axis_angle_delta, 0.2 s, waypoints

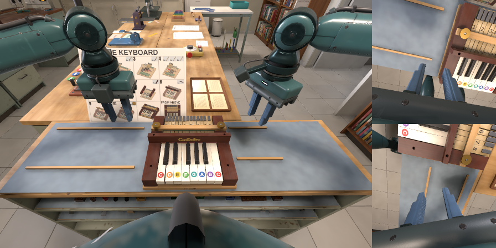R 434 -196 199, 0 0 -100, 90 43 0, 33. L 430 176 201, 1 -1 -100, 1 -100 1, 34. Base. Head 0 45. Camera 110 0 487, 71 0 -70, 0 -100 0

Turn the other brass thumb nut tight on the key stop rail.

right position: -0.3 -0.3 -0.1; rotation: -0.57 0.82 0.00 0.2
left position: -0.3 0.3 -0.1; rotation: 0.31 0.92 0.23 0.2
base: 0.0 0.0 0.0
head: 0.1 0.0
